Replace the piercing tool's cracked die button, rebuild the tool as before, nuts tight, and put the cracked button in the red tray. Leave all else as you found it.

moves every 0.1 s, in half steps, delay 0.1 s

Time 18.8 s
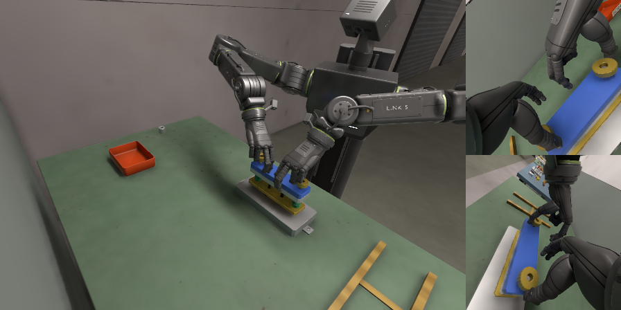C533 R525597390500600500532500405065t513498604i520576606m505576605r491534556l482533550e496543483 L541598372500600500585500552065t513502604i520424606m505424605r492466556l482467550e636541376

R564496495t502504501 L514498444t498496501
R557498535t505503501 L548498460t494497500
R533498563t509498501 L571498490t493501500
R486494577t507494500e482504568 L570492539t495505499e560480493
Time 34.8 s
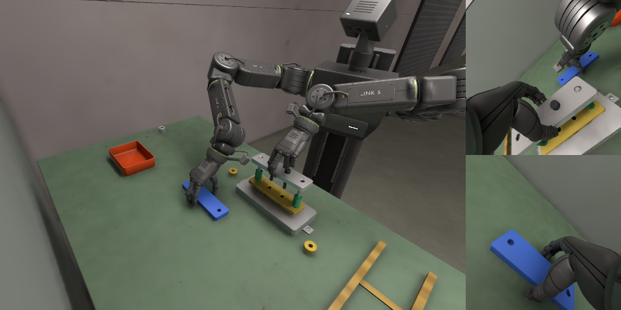C533 R487627387500600501425500434064t513501605i520577606m505578606r492534556l482533550e496556474 L538596385500600500575500566043t512489605i521433606m506433605r492465548l482466543e629536382

R504484503 L526420460e535478498
R504470501 L538426434e547488488
R509458483 L551442408e558500480
R519452461 L558458393e561512476
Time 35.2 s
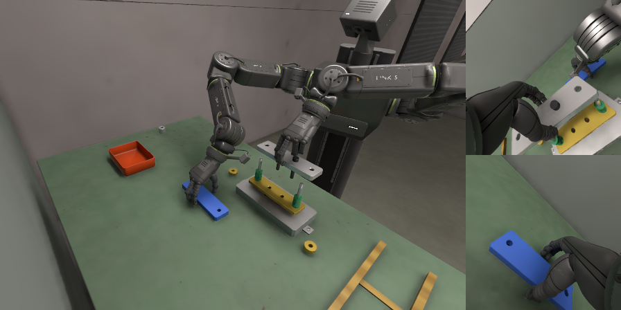C533 R487626387500600501425500434064t513501605i520577606m505578606r492534556l482533550e496556474 L541584380500600500575500566043t513489605i521433606m506433605r492464547l482465542e634531382

R548448450 L561476385e560522474
R578444453 L564490383e553526475
R607448470 L564502383e549532474
R628456490500498500500 L563510385e545536478
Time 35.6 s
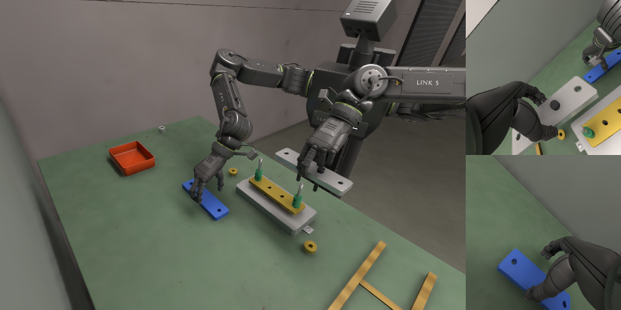C533 R493618380500600501425501434064t513501605i520577606m505578606r492534556l482533550e499552468 L550579361500600501575500566043t512489605i521433606m506433605r492464547l482465542e645534377

R637466508 L561522389e536540478
R640476521500498500500 L558532395e530542481
R639484529e537456466 L547542417e521540484
R636494537e548448462 L535546443e513536486
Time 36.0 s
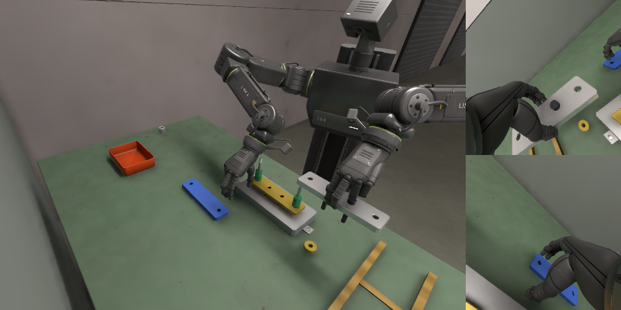C533 R511612379500600500425500434064t513501605i520577606m505578606r492534556l482533550e503546463 L559583343500600501575500566043t512489605i521433606m506433605r492464547l482465542e652540374

R618506535e552446461 L519534471e504524491
R592520533e543466463 Le499514496
R557532524
R528540515
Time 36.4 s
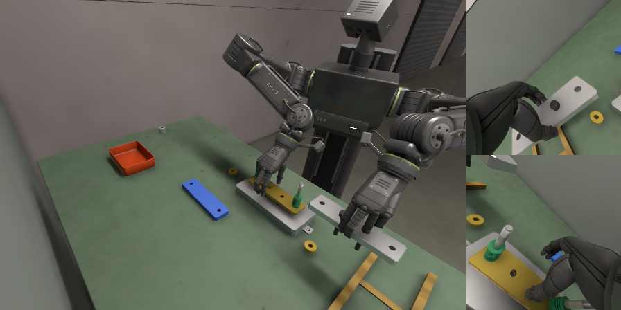C533 R535612384499600500426500433064t513501605i520577606m505578606r492534556l482533550e511538457 L565591333500600500575500566043t512489605i521433606m506433605r492464547l482465542e655545372

R509532508
Lt505465489r500499499
hold
R501500504
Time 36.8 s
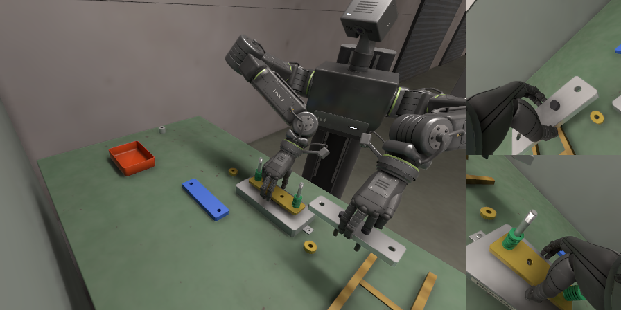C533 R538617385500600501426500433064t513501605i520577606m505578606r492534556l482533550e512540454 L564591333500600500575500566043t512489605i521433606m506433605r492464547l482465542e655545372

hold
hold
hold
hold
L499492506
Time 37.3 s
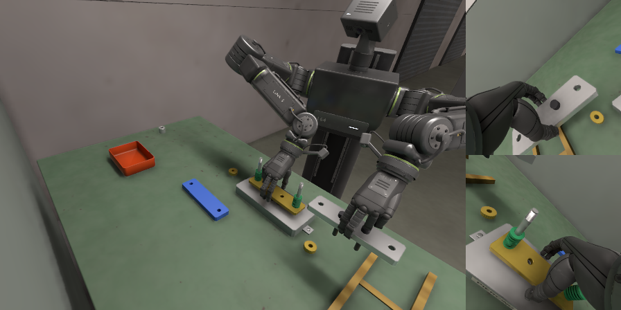C533 R538618385500600501426500433064t513501605i520577606m505578606r492534556l482533550e512540454 L565591333500600500575500566043t514489605i521433606m506433605r492464547l482465542e655545372

R499496504
hold
L499492506
Lt502465489
hold
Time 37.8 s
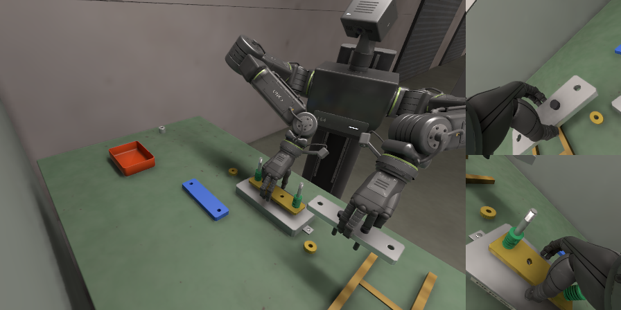C533 R538617385500600501426500433064t513501605i520577606m505578606r492534556l482533550e512540454 L564591333500600500575500566043t514489605i521433606m506433605r492464547l482465542e654545372

hold
R502500502t500503500i500497500m500496500
R503502505t500509500i500491500m500490500
R503504505500502500500t500511500i500489500m500488500
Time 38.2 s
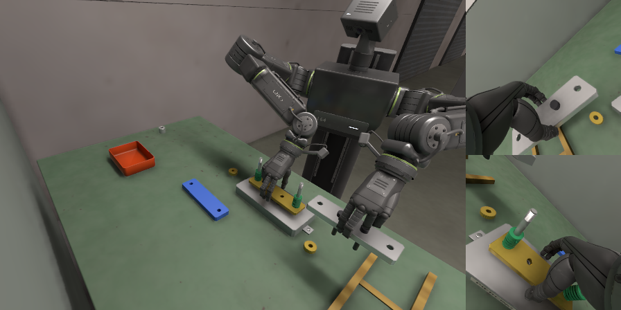C533 R538618385500600501426500433063t513501605i520576606m505577606r492534556l482533550e512540454 L564591333500600500575500566043t513489605i521433606m506433605r492464547l482465542e654545372

Rt500510500i500489500m500488500
Rt500510500i500492500m500490500
Rt500507499i499496499m500496498r500500499l500500499
Rt501520497i499491499m500491497r500500497l500500498
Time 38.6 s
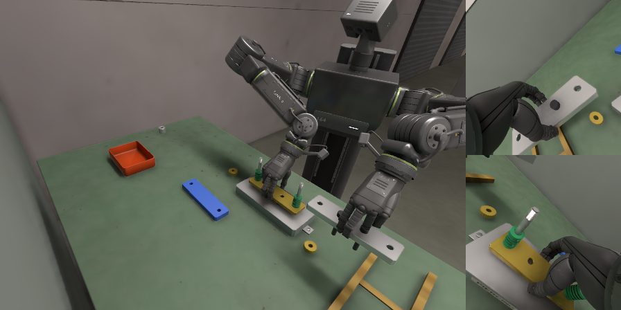C533 R538618385500600501425500434045t513509605i521567606m505567607r492534556l482533550e512540454 L564591333500600500575500566043t513489605i521433606m506433605r492464547l482465542e654545372

Rt502531492i498486497m499485494
Ri498485497l501500498
Rt503532492i498482497m499482495r500500498l501501498
R501496504r500500498
R503492505t503532491r500500498l500500498
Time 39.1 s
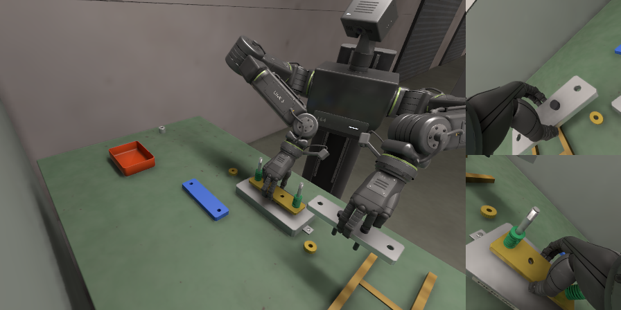C533 R538618385500600501425501434044t513511605i520567605m505567605r492534553l483533547e512540454 L564591333500600500575500566043t513489605i521433606m506433605r492464547l482465542e654545372

R503488507
R503484507i499482496r500500498l500500498
R503480507
R505476505
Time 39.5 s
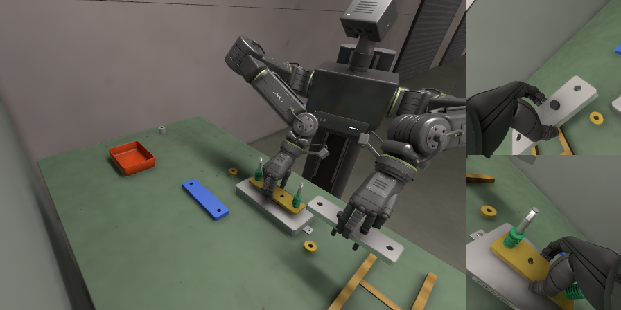C533 R538618386500600501425501434043t513511605i520567606m505567606r492534550l482533545e512540454 L564591333500600500575500566043t513489605i521433606m506433605r492464547l482465542e654545372

R505474505r500501498l500501499
R503476505
R503478505
R503478505
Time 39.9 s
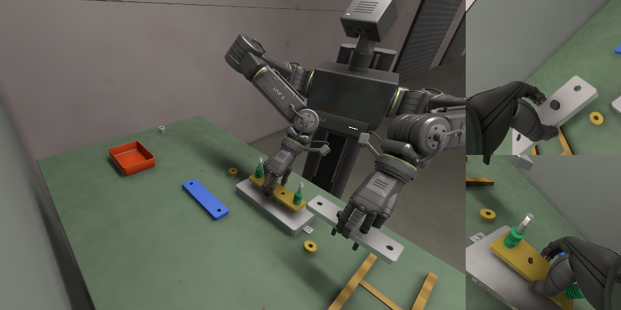C533 R538615386500600501425501434043t513512605i520568606m505568606r492534548l482534544e512539455 L564591333500600500575500566043t513489605i521433606m506433605r492464547l482465542e654545372

R503476505t503530492m500481494r499501499l500501499
R503476505
R503474505
R505476505
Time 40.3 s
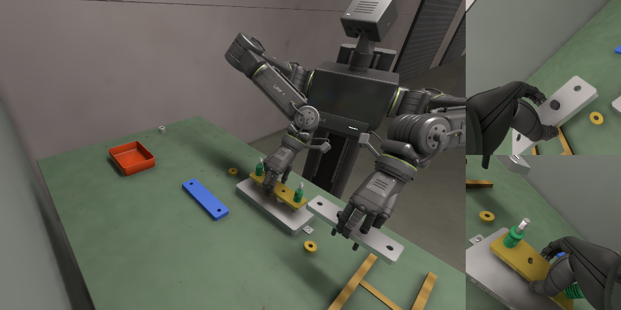C533 R538613386500600501425501434043t513512605i521568606m506568606r491535547l482535543e512538456 L564591333500600500575500566043t513489605i521433606m506433605r492464547l482465542e654545372

R505476505e508484501
R505476505e510480502
R505476505e514476501
R505474505e514476502
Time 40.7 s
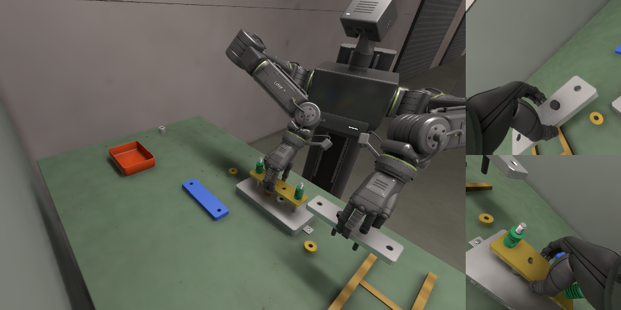C533 R538610386500600501425501434043t513512605i521568606m506568606r491535547l482535543e513535456 L564591333500600500575500566043t513489605i521433606m506433605r492464547l482465542e654545372

R503476505e514478502
R503476505
R503476505
R503476505 L503490505
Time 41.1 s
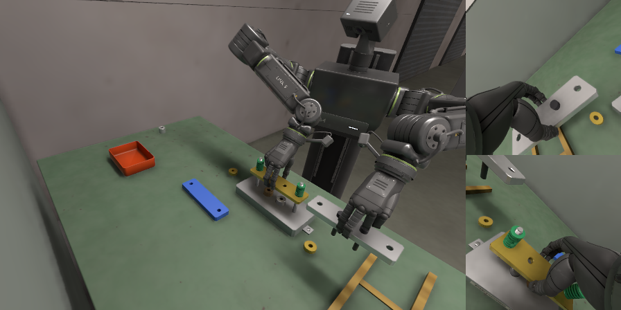C533 R538608386500600501425501434043t513512605i521568605m506568606r491535547l482535543e514532457 L564591333500600500575500566043t513489605i521433606m506433605r492464547l482465542e654545372

R503476505
R503476505
R505476505
R505476505
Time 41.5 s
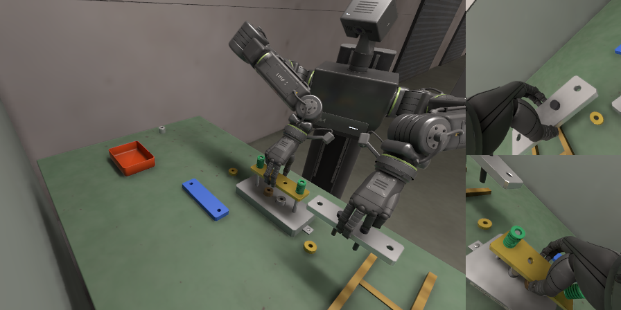C533 R538606386500600501425501434043t513512605i521567605m506568606r491535547l482535543e515531458 L564591333500600500575500566043t513489605i521433606m506433605r492464547l482465542e654545372

R505476505
R503474505
R503474505
R503474505
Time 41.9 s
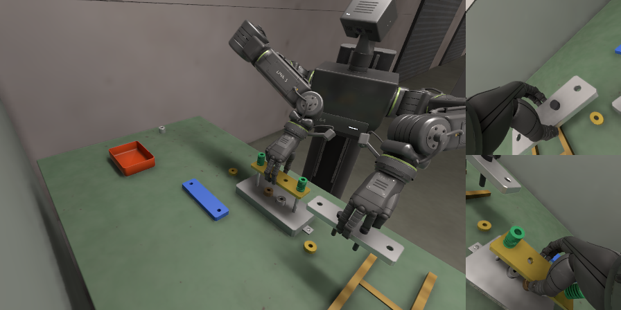C533 R538603386500600501425501434043t513512605i521568605m506568606r491535547l482535543e515530459 L564591333500600500575500566043t513489605i521433606m506433605r492464547l482465542e655545372

R503476505
R503476505
R504476503
R502476502
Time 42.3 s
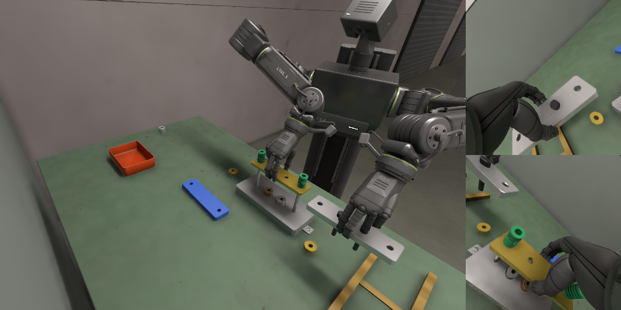C533 R538601386500600501425501434043t513512605i521567605m506568606r491535547l482535543e515529460 L564591333500600500575500566043t513489605i521433606m506433605r492464547l482465542e654545372

R502476502
R502476502
R502478502
R502478502
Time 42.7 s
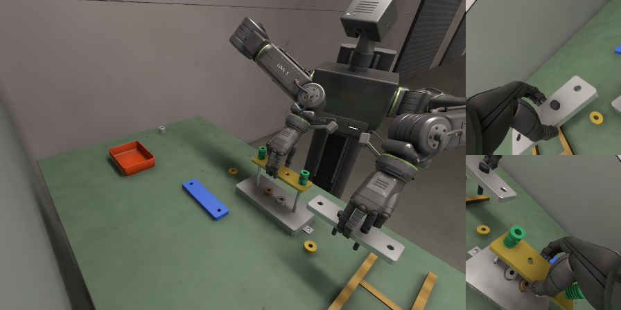C533 R538598385500600501425501434043t513511605i521567605m506567606r491535547l482535543e515528460 L564591333500600500575500566043t513489605i521433606m506433605r492464547l482465542e654545372

R501474504e506488503
R501472504e509484504
R501476504e512482502 Lt501465489
Re510490500
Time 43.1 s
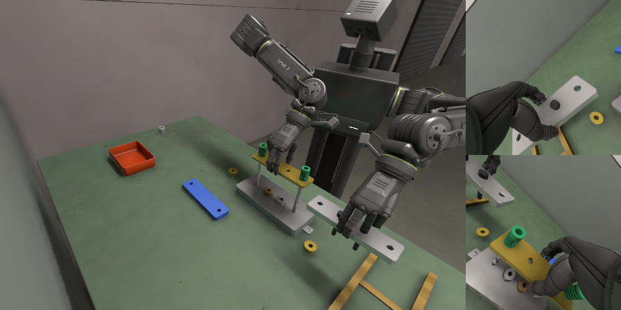C533 R538595385500600501425501434043t513511605i521567605m506567606r491535547l482535543e515526461 L564591333500600500575500566043t513489605i521433606m506433605r492464547l482465542e654545372

hold
hold
hold
R501492504
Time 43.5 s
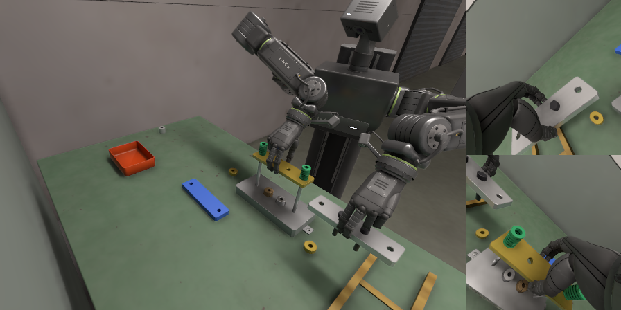C533 R538594385500600501425501434043t514511605i521567605m506567606r491535547l482535543e516525462 L564591333500600500575500566043t511489605i521433606m506433606r492464547l482465542e654545372

Lt505465489m499518494
hold
hold
R503492505
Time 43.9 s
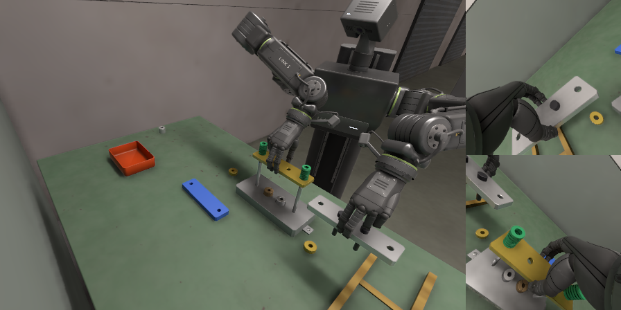C533 R538594385500600501425501434043t514511605i521567605m506567606r491535547l482535543e516524462 L564591333500600500575500566043t512489605i521433606m506433605r492464547l482465542e654545372

hold
hold
hold
R489480504
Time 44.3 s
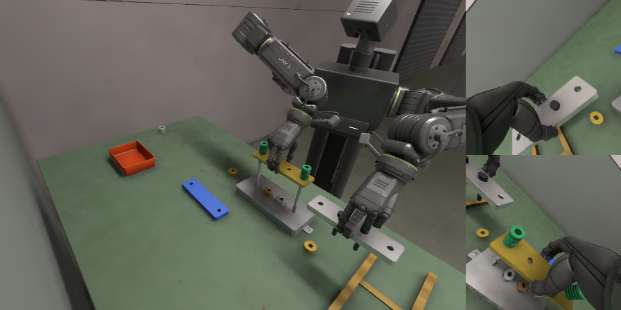C533 R539594385500600501425501434043t514511605i521567605m506567606r491535547l482535543e517524462 L564591333500600500575500566043t512489605i521433606m506433605r492464547l482465542e654545372

R473472505
R442474506
R413486509
R387504508500502500500e456528539
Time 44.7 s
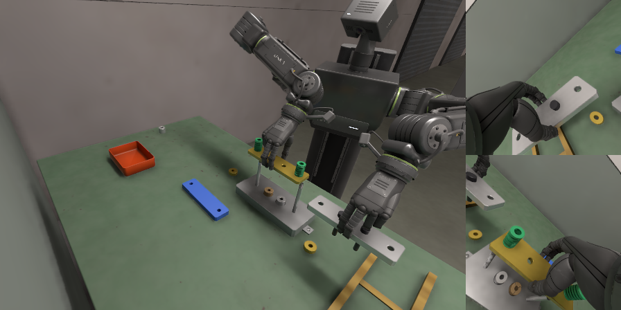C533 R533591386500600501425501434043t514511605i521567605m506567606r491535547l482535543e515525464 L564591333500600500575500566043t512489605i521433606m506433605r492464547l482465542e654545372

R375520508e455534537
R373534508
R375544508e448564527
R381556507e447582523
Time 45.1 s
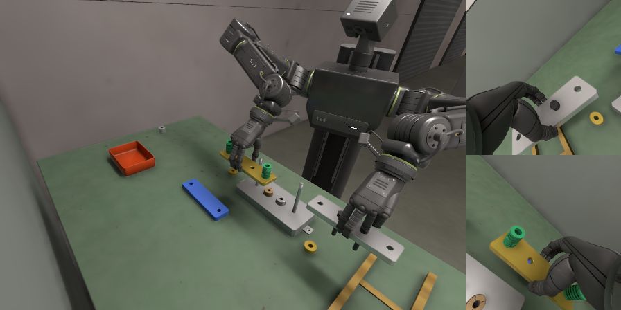C533 R512596386501600501425501434043t514511605i521567605m506567606r491535547l482535543e507530471 L564591333500600500575500566043t512489605i521433606m506433605r492464547l482465542e654545372

R387568508498502502500e452588518
R399582506e464580510
R417592507e469586503
R444590506e479576494
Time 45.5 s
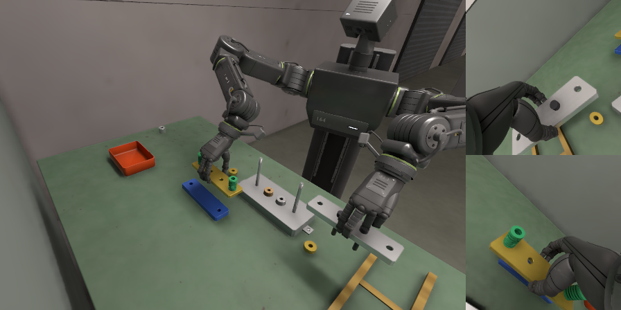C533 R495607387501600501424501435043t514511605i521567605m506567606r491535547l482535543e499543475 L564591333500600500575500566043t512489605i521433606m506433605r492464547l482465542e654545372

R469580505e488560488
R487556504e497536485
R500534502e501520486
R504512503
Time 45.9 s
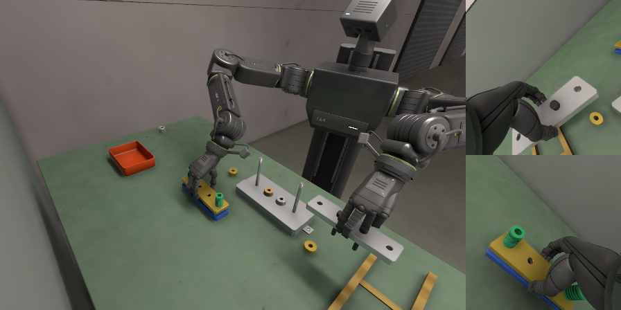C533 R486623387500600501424501435043t514511605i521567605m506567606r491535547l482535543e496553475 L564591333500600500575500566043t512489605i521433606m506433605r492464547l482465542e654545372

hold
hold
Rt501532491r500501500
hold
hold
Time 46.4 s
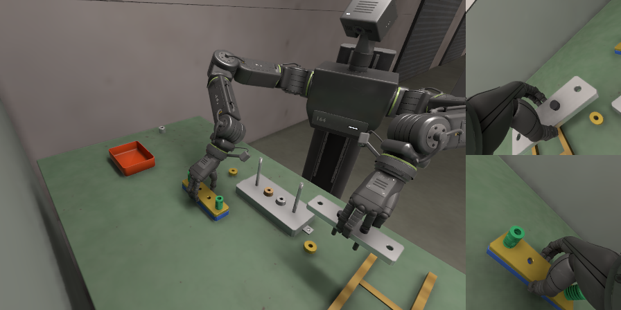C533 R486624387500600500424500435043t514511605i521567605m506567606r491536547l482535543e496555475 L564591333500600500575500566043t512489605i521433606m506433605r492464547l482465542e654545372

Lt505465489i497519496
hold
R504492503
hold
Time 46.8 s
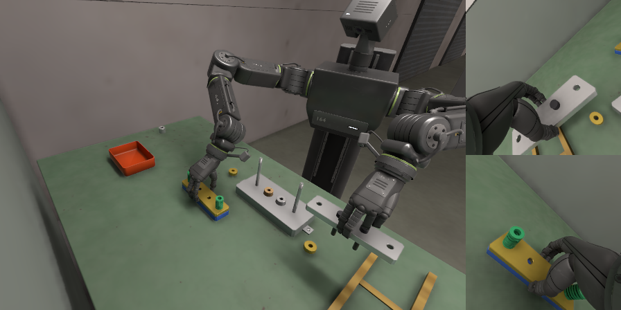C533 R486624387500600500424500435043t513511605i521567605m506567606r491536547l482535543e496555475 L564591333500600500575500566043t514489605i519433606m506433605r492464547l482465542e654545372

hold
R504496503t501517498i499491499m499491498
Rt501500500i500500501m500499500 Lt501465489i499519496
R504494503t500499500i500501500m500501500
Rt500499500i500502500m500502500
R504496503
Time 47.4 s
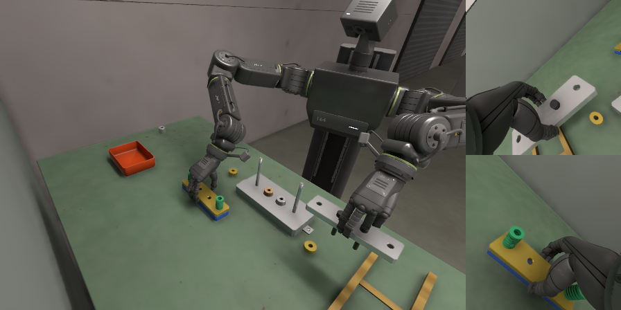C533 R487624387500600500424500435047t513509605i521568606m506568606r491536547l482535543e496555475 L564591333500600500575500566043t514489605i520433606m506433605r492464547l482465542e654545372

R504496503t500503500i499499500m500498499r500498508l501497507
R502484502t500514498i499494499m500493498r500498507l501498506
R504466501t501525495i499488498m499487496r500499503l500499503
R511446482502500502500t502533491i499484497m499484495r500500498l500500498
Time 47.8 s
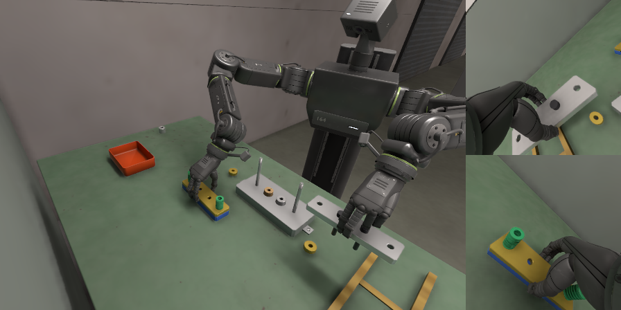C533 R487624387500600500424500435048t513509605i520569606m506569606r492535551l482533546e496554475 L564591333500600500575500566043t513489605i520433606m506433605r492464547l482465542e654545372

R523432463504500503500t502525494i499489498m500488497
R547430456505500505500t499486503i501506501m501506503r500499503l501499502e532464445
R572434460507500505500t498475506i501512502m501513504r500499503
R601450482507500507500
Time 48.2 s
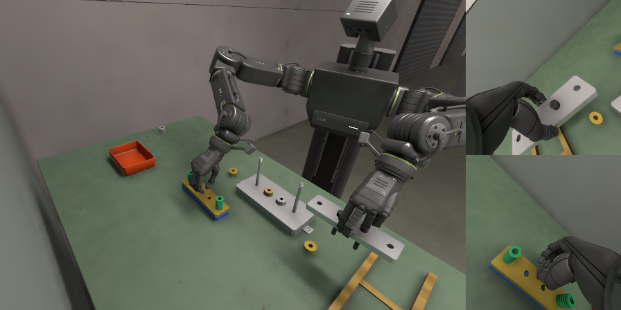C533 R489615383499600501424500435006t515537598i519555603m505554602r492534551l482533546e498550470 L564591334500600500575500566043t513489605i520433606m506433605r492464547l482465542e654545372

R622466502507498505500r500500502l500500501
R632484522505498505500e531468465 Lt501465489
R636500535505498505500e539456462
R633518542505498505500l500501501e553446457
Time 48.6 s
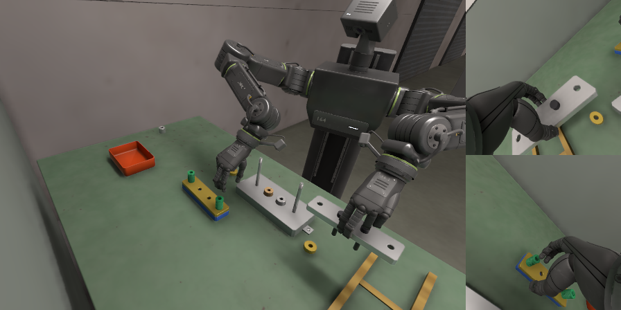C533 R508608380495600506424500435042t512512604i520567605m506567605r492533555l482532549e503544464 L564591333500600500575500566043t513489605i520433606m506433605r492464547l482465542e654545372

R626530547507500505500e557450453
R604542545507500505500e556466451
R581548537508500503500e553476453
R548550525e540492460
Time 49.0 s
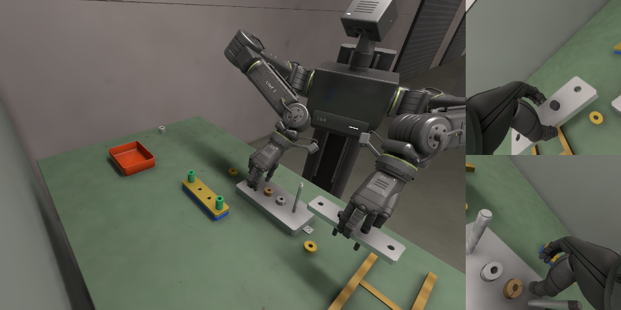C533 R529612387491599509425499434043t512511604i520567605m506567605r492533556l482533550e512536457 L564591333500600500575500566043t512489605i520433606m506433605r492464547l482465542e654545372

R522546514504500501500
R507530507
hold
R501504504
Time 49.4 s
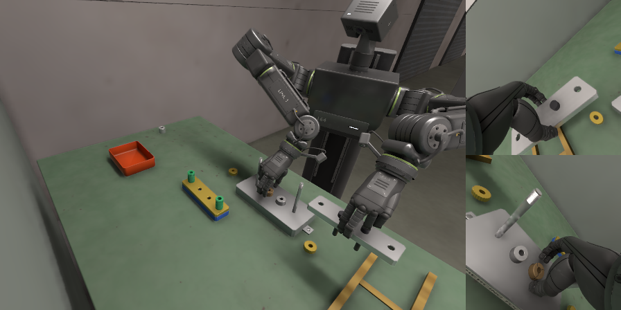C533 R535620390490599512425500434043t512511604i520567605m506567605r492533556l482533550e517535451 L564591333500600500575500566043t512489605i520433606m506433605r492464547l482465542e654545372

hold
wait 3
R499498504
R497498504
hold
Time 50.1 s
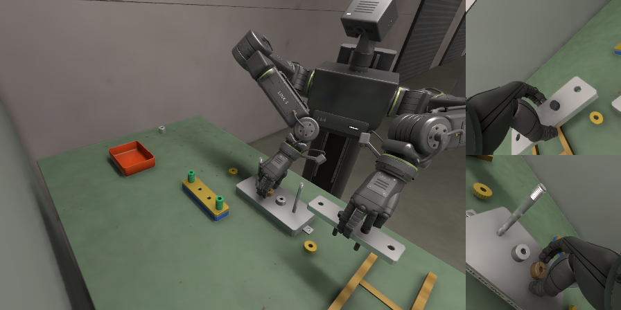C533 R535620390490599512425501434043t512511604i520567605m506567605r492533556l482533550e517535451 L564591333500600500575500566043t512489605i520433606m506433605r492464547l482465542e654545372

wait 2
R499500504t500503500i500497500m499497500
R501502504t500509500i500492500m499491500
Rt500512500i500488500m500488500
Rt500512500i500488500m500488500
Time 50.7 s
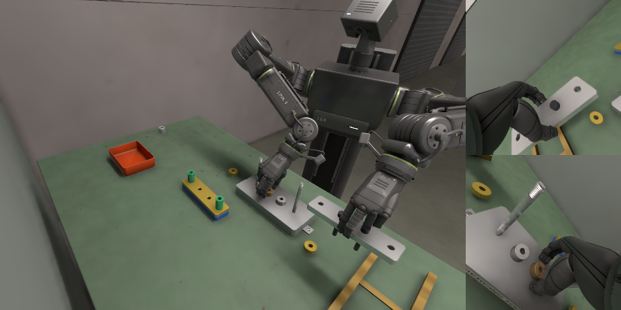C533 R534621390490599512425501434037t512514605i520564605m505564605r492533556l482533550e517536451 L564591333500600500575500566043t512489605i520433606m506433605r492464547l482465542e654545372

Rt500511500i500488500m500489500
Rt501505499i499499500m500498499
Rt502517494i498494497m500493495r500500498l500500498
Rt504529488i498489495m499488493
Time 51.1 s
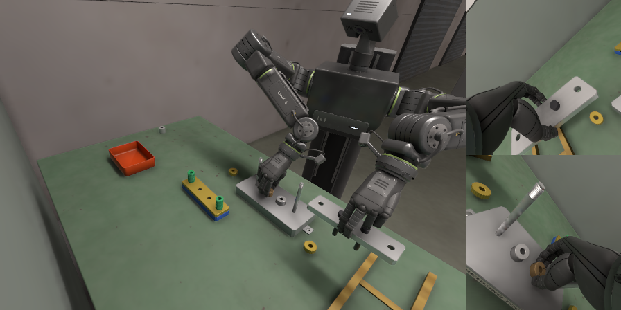C533 R534620390490599511425500434022t512521606i521555606m505555607r492533556l482533550e517535451 L564591333500600500575500566043t512489605i520433606m506433605r492464547l482465542e654545372

Rt504530487i498486495m499486493r500500497l501500498
Rt505531486i498484494m499484493l501500498
Rr500500498
R500498502r500500498l500500498
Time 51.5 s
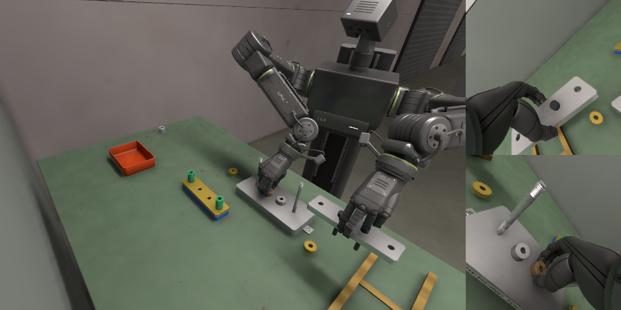C533 R535621390490599512425500434020t512523604i520556605m504555605r492533553l483533548e517536451 L564591333500600500575500566043t512489605i520433606m506433605r492464547l482465542e654545372

R500494502r500500498l500500498
R500490502
R500484502i498484495r500500498l500500498
R502480502
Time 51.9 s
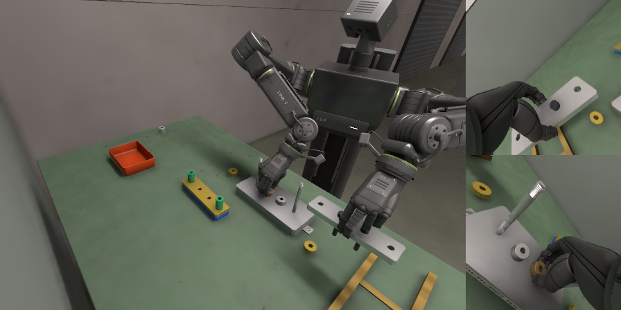C533 R535620390490599512425501434019t512523604i520556605m504554605r492533551l482533546e517536451 L564591333500600500575500566043t512489605i520433606m506433605r492464547l482465542e654545372

R502476502 Lt504465489
R502476502t503530487i497483494m500486494r500501498l500501499
R502482502
hold
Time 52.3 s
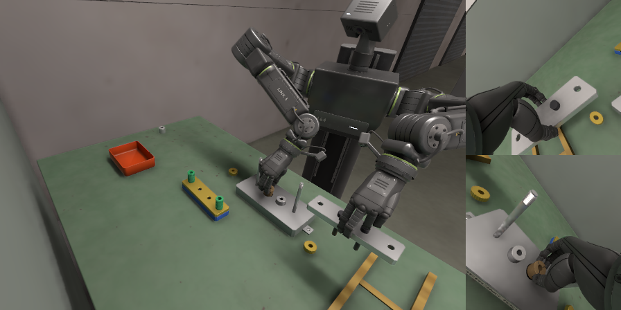C533 R535617390490599512425501434018t513524604i521556605m504554605r492534548l482534544e517534452 L564591333500600500575500566043t513489605i520433606m506433605r492464547l482465542e654545372

hold
R499496504
hold
hold
R491484492t503524490i497485495m501489495r500501499l500501499
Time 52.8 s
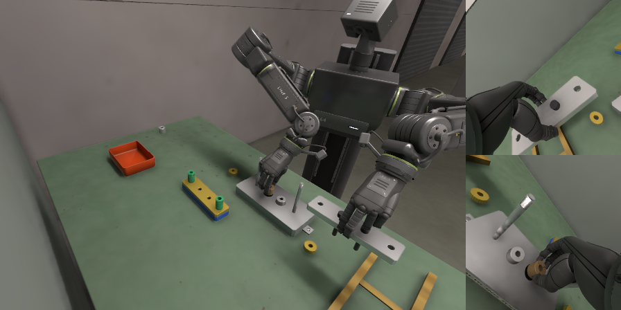C533 R534617390490599512425501434018t512524604i521556605m504554605r492534548l482534544e517534453 L564591333500600500575500566043t513489605i520433606m506433605r492464547l482465542e654545372

R479472482t502520493i497487496m501491497
R449462477t502518494i497489496m501492497
R418458479t501516495i497490497m501493497r499501500e476496530
R392462489t501514496m501493497e466498545
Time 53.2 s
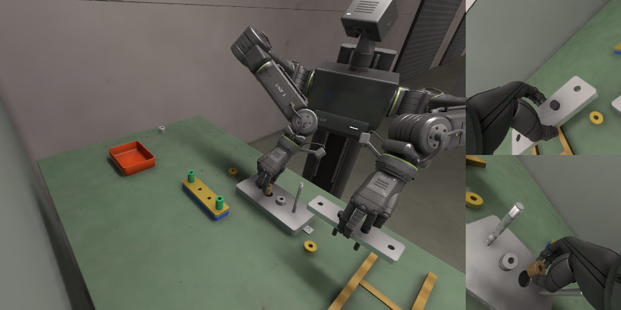C533 R531613387490599512425501434019t512523604i521556605m504554605r492535547l482535543e516533454 L564591333500600500575500566043t513489605i520433606m506433605r492464547l482465542e654545372

R376468500t501514496r500501500e458504551
R372476513t501513496i498491497m500494498e447524559
R370480521i499492498e442536563
R371486530t501513497m500495499e442548565
